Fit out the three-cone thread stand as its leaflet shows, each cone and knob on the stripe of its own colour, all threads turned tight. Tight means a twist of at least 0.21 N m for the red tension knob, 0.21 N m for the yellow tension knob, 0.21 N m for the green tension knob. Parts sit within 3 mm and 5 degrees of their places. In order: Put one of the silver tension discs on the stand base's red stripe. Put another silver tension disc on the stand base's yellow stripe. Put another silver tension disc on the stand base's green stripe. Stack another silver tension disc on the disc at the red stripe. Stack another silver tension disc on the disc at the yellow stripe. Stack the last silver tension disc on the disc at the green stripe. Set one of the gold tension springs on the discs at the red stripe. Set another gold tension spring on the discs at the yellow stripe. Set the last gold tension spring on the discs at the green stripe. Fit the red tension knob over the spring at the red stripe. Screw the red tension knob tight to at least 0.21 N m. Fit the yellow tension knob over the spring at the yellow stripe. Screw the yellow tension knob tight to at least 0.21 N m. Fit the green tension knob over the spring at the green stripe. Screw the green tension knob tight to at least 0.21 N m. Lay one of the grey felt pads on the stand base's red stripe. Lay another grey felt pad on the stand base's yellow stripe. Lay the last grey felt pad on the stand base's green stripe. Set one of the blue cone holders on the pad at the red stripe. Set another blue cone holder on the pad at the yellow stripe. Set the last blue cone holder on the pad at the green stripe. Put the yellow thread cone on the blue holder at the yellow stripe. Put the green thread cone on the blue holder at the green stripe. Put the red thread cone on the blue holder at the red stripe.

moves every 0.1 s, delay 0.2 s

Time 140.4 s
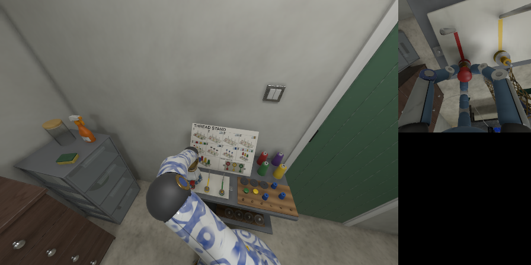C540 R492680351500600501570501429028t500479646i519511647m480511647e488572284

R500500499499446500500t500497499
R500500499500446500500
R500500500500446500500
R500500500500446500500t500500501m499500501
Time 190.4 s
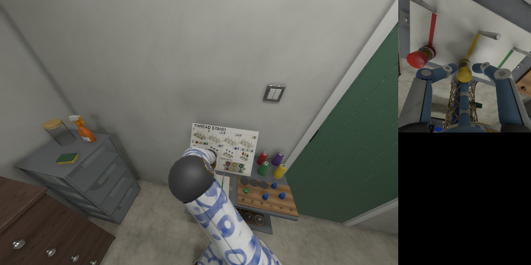C540 R513680347500600500599500484035t500475647i522513646m477513646e500562288

R500500500499448500500
R500500500500448501500
R500499500499448501500e515493505
R500499500499448500500
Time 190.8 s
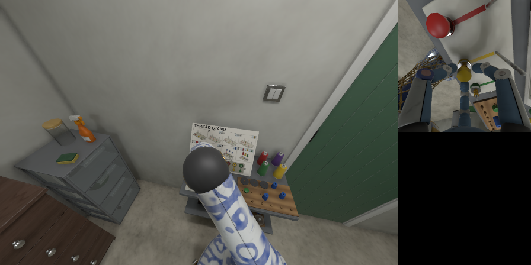C540 R513680347500600500581500559035t500475647i522513646m478513646e508558291

R499500500499447501500
R500500500500447501500
R501500500500448501500
R500500499499448501500
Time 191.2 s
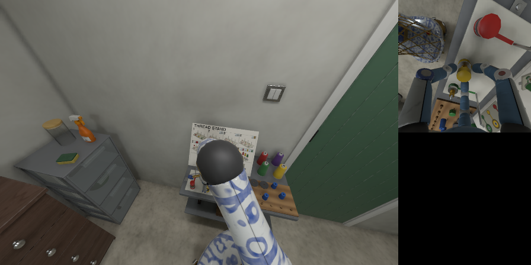C540 R513680347500600500514500599035t500475647i522513646m478513646e515556294

R499500499499448500500
R500499500500448500500e512498504
R500499500500448501500
R500500500499448501500
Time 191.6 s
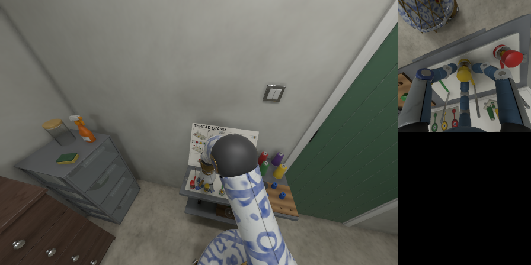C540 R513680347501600500440500580035t500475647i522513646m478513646e522555296

R500500500499447501500m500499500
R500500500500447501500
R500500500500448501500
R500500500500448500500
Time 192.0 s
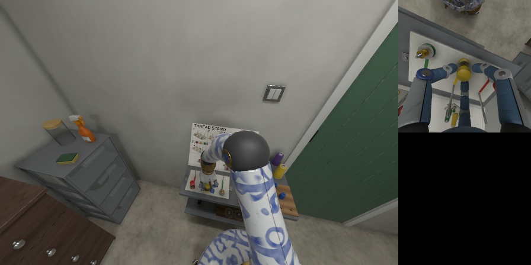C540 R513680347500600500401500514035t500475647i522513646m477513646e529554298

R500500500500448500500e512500504
R500499499500448501500
R500499499500448501500
R500500500500448501500
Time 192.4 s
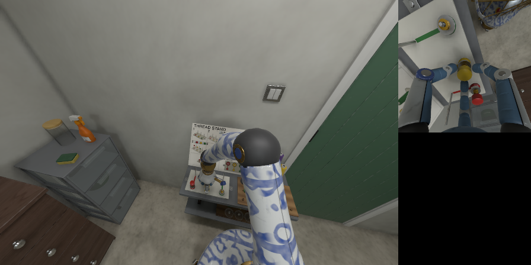C540 R513680347500600500420500440035t500475647i522513646m477512646e536554300

R500500500500447500500
R500500500500451500500e512503504
R500500500500470500500
R499500500500489501500
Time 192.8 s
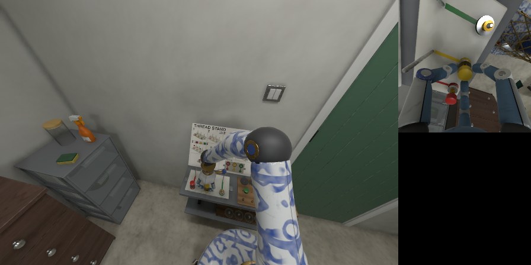C540 R513680347501600500485500401035t500475647i522513646m477512646e542556303

hold
hold
R500499500500502500500t500503500i499499501m502499501
R500499500500503500500t500505500i497498501m504498501
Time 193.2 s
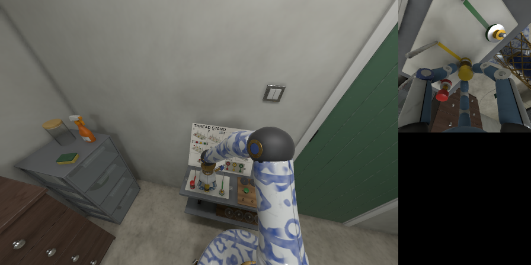C540 R513680347500600500495500400035t500475647i522513646m477512646e543556303

R500500500500505500500t500505500i496498500m504498500
R500500500500511499500t500505500i495497500m506497500
R501500500500527499500t500501500i499500500m506497500
R500500499500543500500
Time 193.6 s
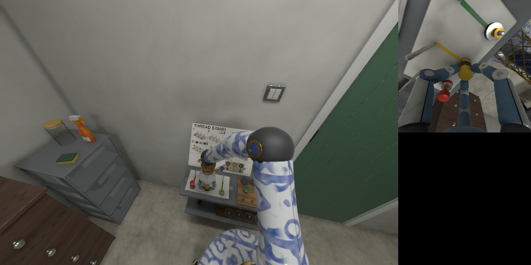C540 R513680347500600500485500401027t500479647i520511647m481510647e542555303

R500500499500551500500i499501499
R500500500500553499500t500509496i489494495m508494495
R501500500500552499500t500517492i481489490m516489489
R501500500500552499500t500522489i477486486m522485484
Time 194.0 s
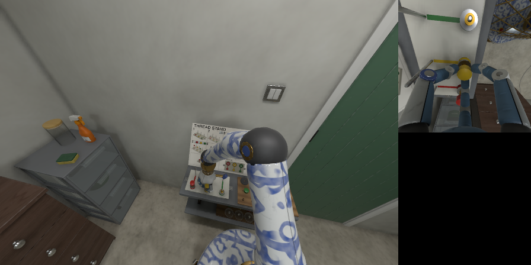C540 R513680347500600500424500435024t500479647i518511646m485510647e536554301

R501499500500552499500t500521490i479487487m521485485e482499494
R500499499500553500500m520485486
R500499499500553500500i480486488
R500499499500552499500i481486488
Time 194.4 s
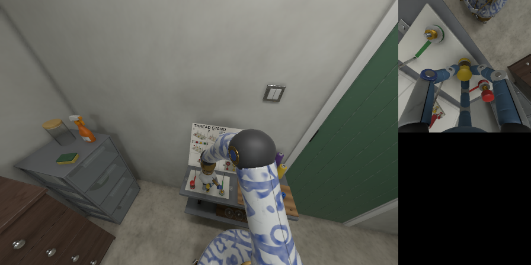C540 R513680347500600500400500507021t500480647i515511646m486509646e529554298

R500499499500552499500
R500499499500552499500
R500499499500552499500e481502493
R499499499501552500500t500520490i482485488m520484486
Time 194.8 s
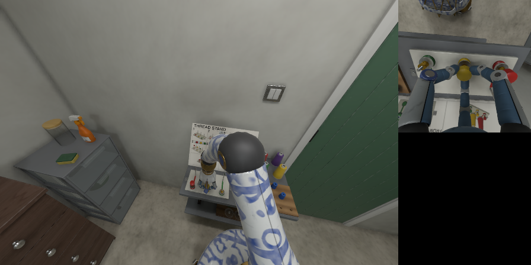C540 R513680347500600500435501576021t500480647i515511646m486509646e523555296

R499499499501552500500
R499499499500552500500
R499499499500552499500
R499499499500552499500
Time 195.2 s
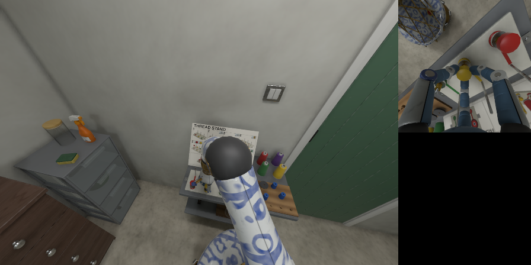C540 R513680347500600500507500600021t500480647i515510646m485509646e516556294

R498499499501552500500
R498499500501552500500i483484488m520483485e480506492
R498499500500552499500
R498499501500552499500
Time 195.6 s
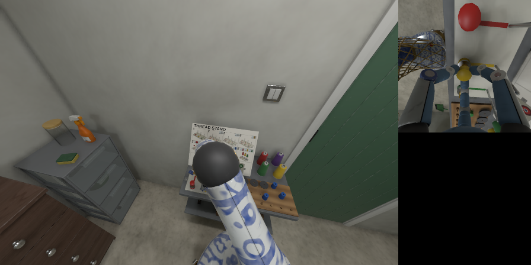C540 R513680347500600500575500566021t500480647i515510646m485509647e508558292

R498499501501553500500
R498499501501553500500
R498498502501552499500
R499499502501552499500
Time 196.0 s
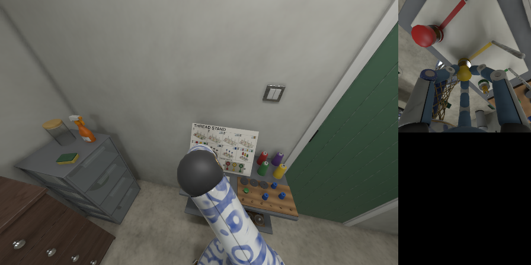C540 R513680346500600500600500493021t500480647i515510646m485509647e501562289

R499499503501553499500e481513494
R500498503500553500500i482485488m518481485
R500498504501553500500
R502499503501549499500i477488487m517481486
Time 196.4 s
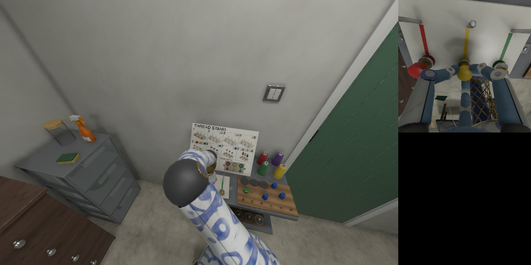C540 R513680346500600500566500425021t500481646i519507646m487510646e494566287

R503499503501531499500e489510497
R504499503500512499500i474491486m515481487
R504499502500503500500
Ri474492487m515478487
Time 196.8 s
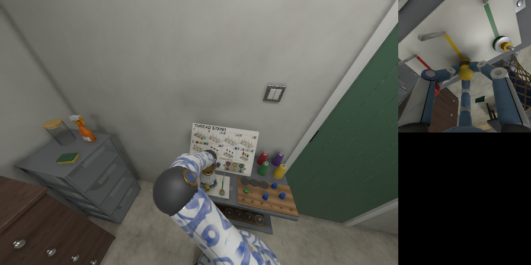C540 R512680347500600500525500403021t500481646i521506646m488510646e489570285

hold
R502499501500501499500t500520490i475493487m518476484
R502499502500506499500t500521489i474493486m519475483
R502499502500512500500
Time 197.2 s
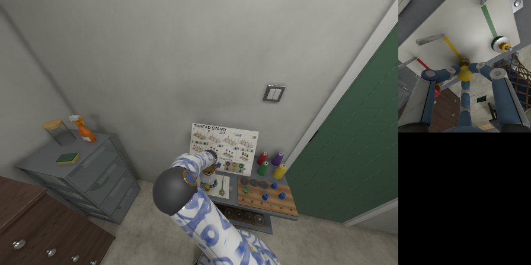C540 R513680347500600500524500403021t500482646i519506646m486511646e489570285

R502499501500515500500i473494486
R502499501500515499500m518473482
R501499501500512499500i472497486
R501499501500508500500
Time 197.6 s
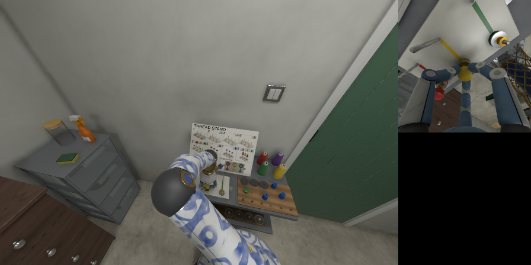C540 R513680347500600500505500400021t500483646i519504646m487513646e488571285

R501499501500506500500i471499486m517470482
R500500500500498500500
Rt501520489i470501486m516469482
hold
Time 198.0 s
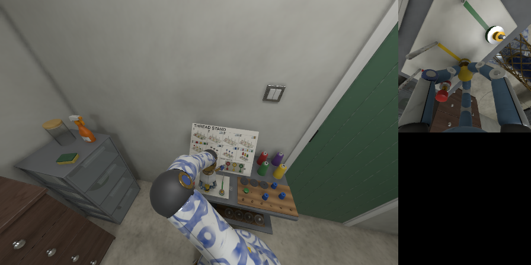C540 R513680347500600500499500400021t500483646i519504646m487512646e488572285

hold
Rt501520490i469502485
Rt500510495i483500493m512487492
R500500500500499499500t500500499i500499500m501500500
R500499500t500499500i501500500m499500500
R501499500500499500500t500498500i501501500m498499500
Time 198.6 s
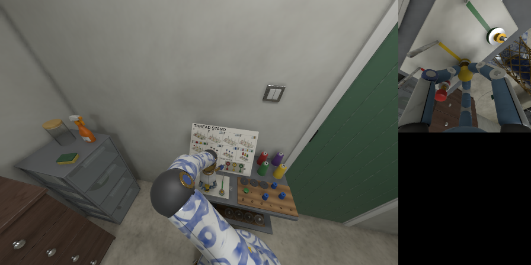C540 R513680347500600500501500400022t500482646i520505646m487514647e488572285

R501495500t500498500i501502500m497499500
R500489499t500497500m497499500
R504484499500497500500t500495500i503505499m494500499
R512482499500491500500t500495500i502506499m494500499
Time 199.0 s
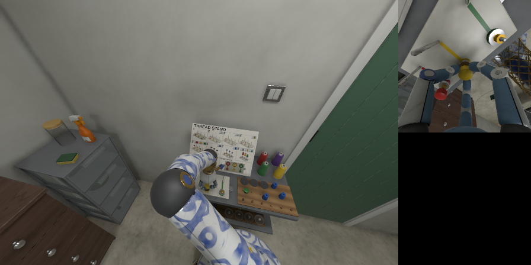C540 R513678347500600500502500400028t500479646i522506647m483515647e488570284

R520482499499479500500i501505500m495499500
R526483499499465500500
R529485499499456500500e526480506
R531487499499453500500i499501500e527481506
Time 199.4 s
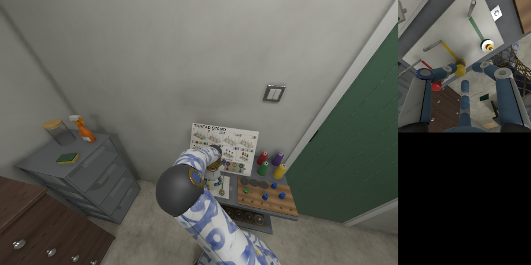C540 R521670346500600500533500406036t500474646i523512646m477514647e496563284

R532489499500453500500e530481506
R532491499500453501500e531483506
R533494499499454501500
R533499498499454500500
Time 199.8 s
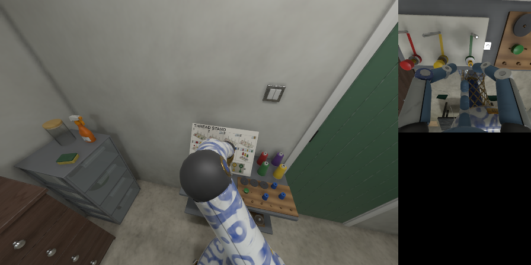C540 R534665346500600500586500449036t500474646i523513646m477513647e508554286

R533504498500453500500
R532509499500453500500
R531512500500453500500
R530513499500453501500
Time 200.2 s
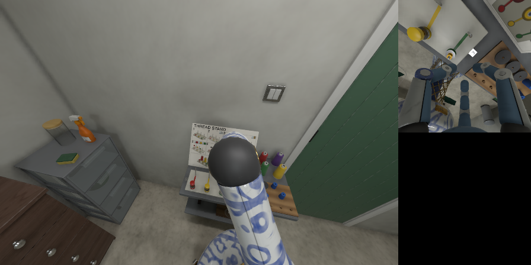C540 R549667345500600500599500516036t500474646i523513646m477513647e522551291

R530513499500453501500
R531514499500453501500e527504513
R530514499500456500500e526505513
R528514499500462500500e527505511
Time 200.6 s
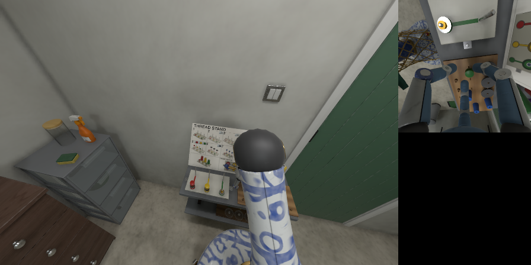C540 R562673345500600500565500576036t500474646i523513646m477513647e535551297

R522513499500473500500e522506510
R512511500500487500500e512505507
R504507500e504504505
Re500502502
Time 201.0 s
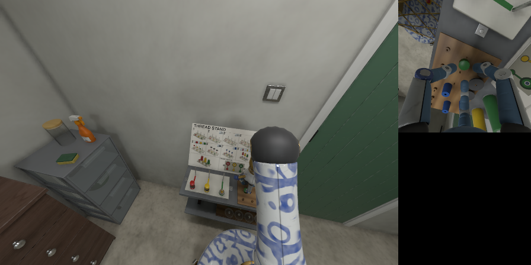C540 R572679345501600500529500596036t500474646i523513646m477513647e544554301

hold
hold
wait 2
R500505499
R500511499
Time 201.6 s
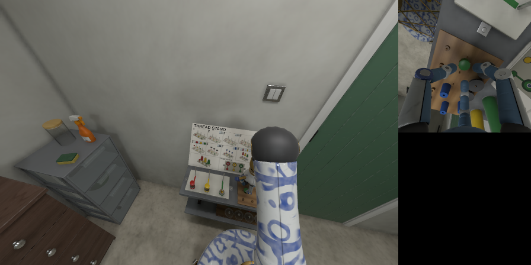C540 R572679345501600500529500596036t500474646i523513646m477513647e544554301

R500516499
R500519499
R500515500
R500509500
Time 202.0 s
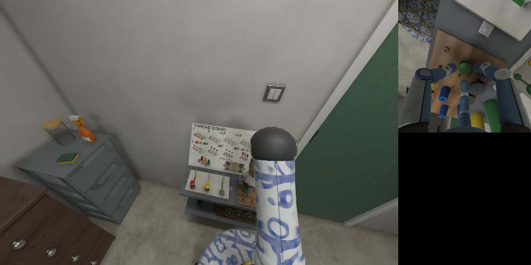C540 R572685345501600500529500596036t500474646i523513646m477513647e545558305

hold
hold
R500500500
hold
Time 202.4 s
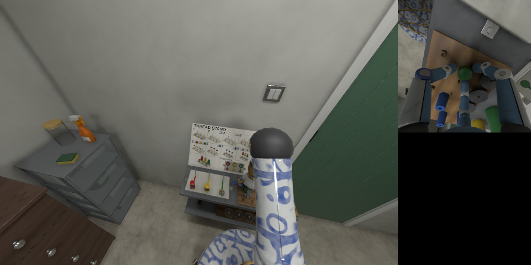C540 R572688345501600500529500596036t500474646i523513646m477513647e546559306

Rt500502500i498499500m503498500
Rt500504500i496498500m505497500
Ri496498500
Rt500504500i496498500m505497499
Rt500504500i496498500m505497499
Rt500504500i496497500m505497500
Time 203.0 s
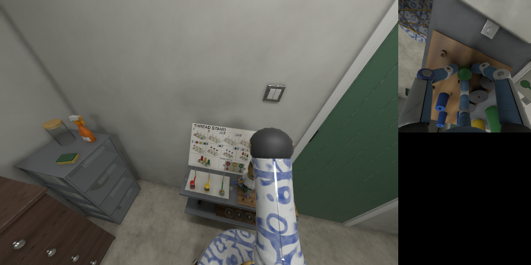C540 R572688345501600500529500596028t500478646i519511646m481511647e546559306

Rt500502499i496497498m504498498
Rt500508496i489493494m511494494
Rt500513493i482490489m518490489
Rt500514493i482490489
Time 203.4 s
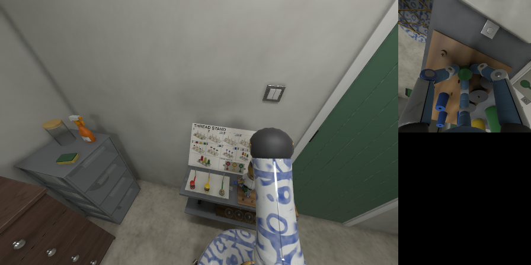C540 R572688345501600500529500596024t500479647i518510647m483510647e546559306

R500499500i482490490
R500494500
R500488500
R498482499500495500500
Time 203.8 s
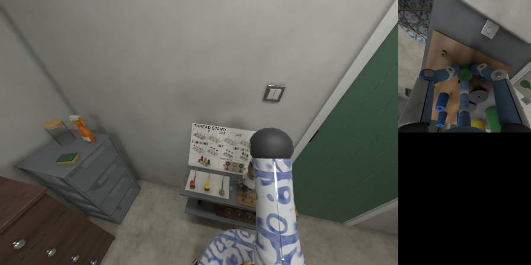C540 R572688345501600500529500596022t500481645i517510646m484508646e545558306

R495479499500489500500
R492479500500485500500
R491481500500483500500
R489483500500482501500
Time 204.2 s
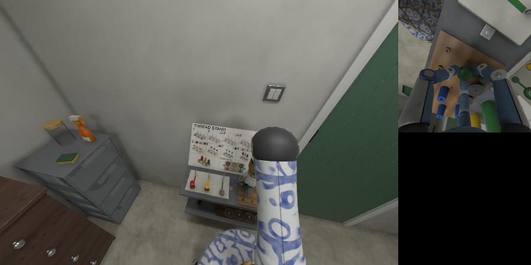C540 R570680344501600500519500598022t500481645i517510646m484508646e544553300

R488483499500481501500
R486484499500481500500
R485486499500481500500
R484488499499481500500
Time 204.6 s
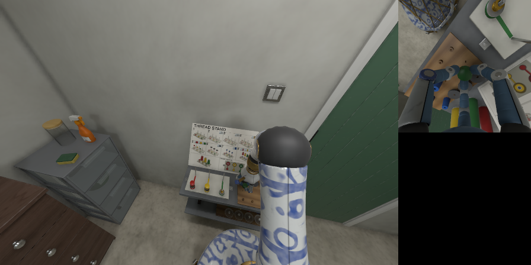C540 R565673344500600501491499600022t500481645i517510646m484508646e544548294

R483489499499482500500i484489490m518492490
R482490499500482500500
R481491499500481500500
R481493499500481501500e494496493
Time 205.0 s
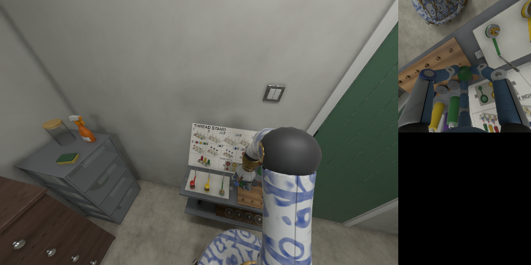C540 R558667344501600500464500593022t500481645i517510646m484508646e542545289

R480495499500482501500
R479497499500482500500
R480499499500482500500
R481503499500482501500
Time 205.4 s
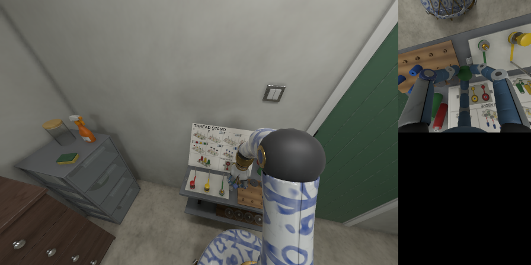C540 R550665343500600501439500580022t500481645i517510646m485509645e540544286

R481506498500481501500
R482509498500481500500
R483511499500482500500
R486515499500483500500
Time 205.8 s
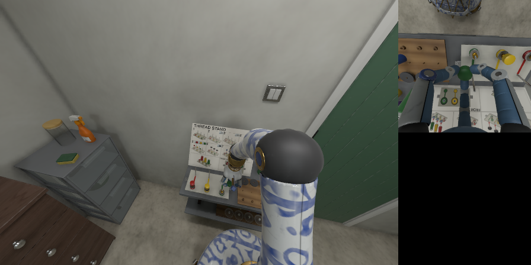C540 R541666343500600501420500559022t500481645i517510646m485509645e539545287

R490517499500486501500
R494514499500492501500
R498510500500497500500
hold
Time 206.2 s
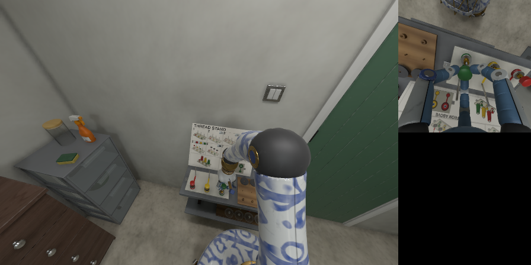C540 R535673342500600500408500540022t500481645i517510646m485509645e538547291

R500501500
hold
hold
hold
R501501500
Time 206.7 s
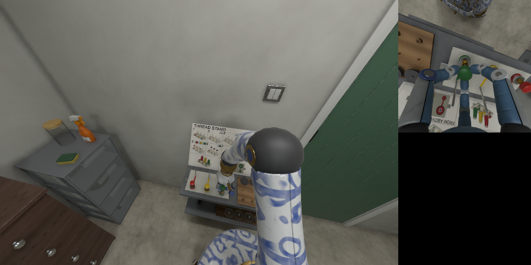C540 R535675342500600500408500538022t500481645i517510646m485509645e538548292

R501503500i482490490m517493491
R501503500
R500503500
R500503500
R500503500
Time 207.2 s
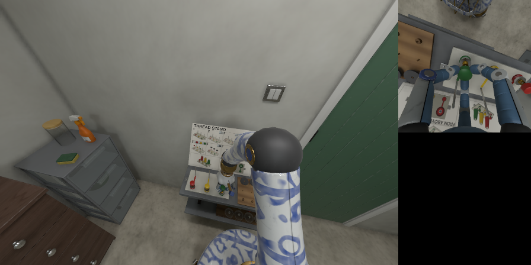C540 R535676342500600500408500538022t500481645i517510646m485509646e538549293

R500503500
R500503500
R500503500
R500503500
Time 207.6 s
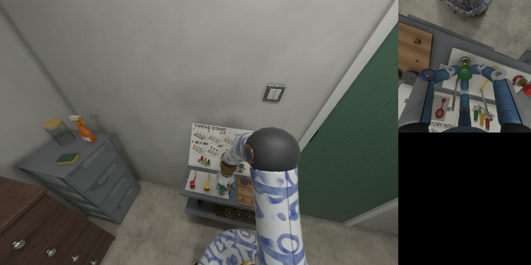C540 R535678342500600500408500538022t500481645i517510646m485509646e538549294

R500503500
R500502500
R501502500
hold
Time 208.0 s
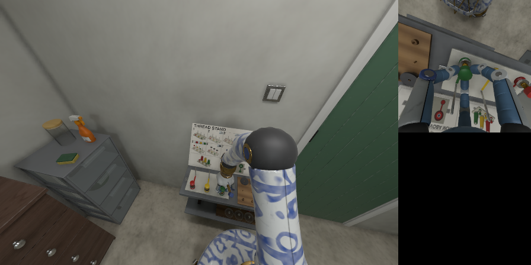C540 R535679342500600500408500538022t500481645i517510646m485509645e537550295

R500502501
hold
R500500500
hold
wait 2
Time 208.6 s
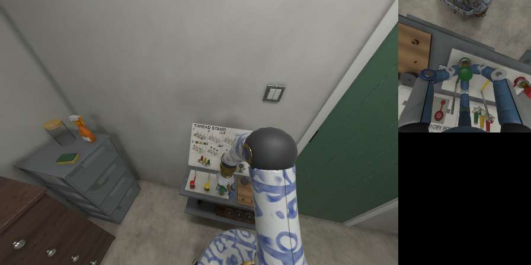C540 R535679342500600500408500538022t500481645i517510646m485509645e537550295

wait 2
R501500501500522500500
R501500501500545500500
R500500500500554499500
R500500500501554499500
R500500501501554500500i480490490m515491492
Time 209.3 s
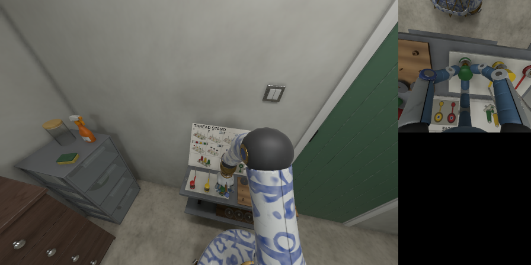C540 R536679342500600500432500573022t500481645i518510646m486510645e533550295

R500500501501554500500
R501500501500554500500e480505499
R501500501500554500500
R501500502500554499500
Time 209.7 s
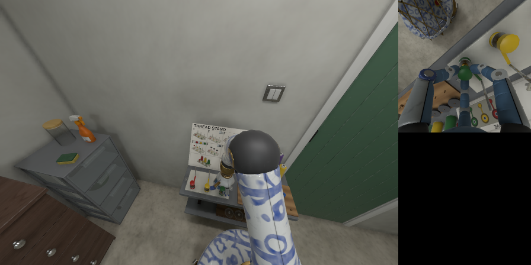C540 R535679342500600501506499600022t500481645i518509646m485509645e526552294

R501500502501554499500
R501500502501554499500
R502500502501554499500i482492490m517494491
R501500502500554500500
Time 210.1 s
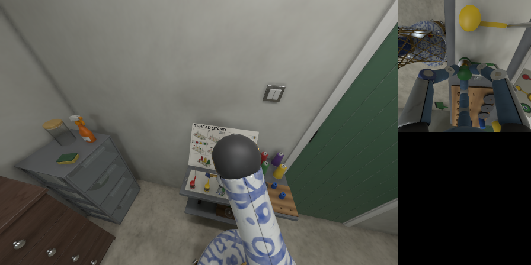C540 R535679342500600500576500565022t500480645i517509646m484508646e518554293

R502500502501555500500
R502500502501555499500e478511497
R502500502500554499500
R503500502500554499500
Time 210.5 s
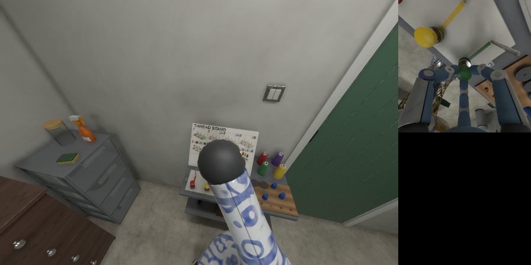C540 R535679342499600500599501489022t500480645i516510645m483508646e510558292

R503500502501554499500i484490491m519494491
R503500502501554499500e479514498
R503500502500554499500
R503500502500554499500
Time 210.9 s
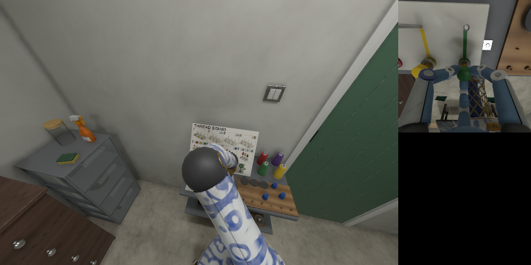C540 R535679342500600501561501421022t500481645i515510645m483508646e502563291

R503500501501551499500i485488490m520493490
R503500501501532499500
hold
R503500501500502500500
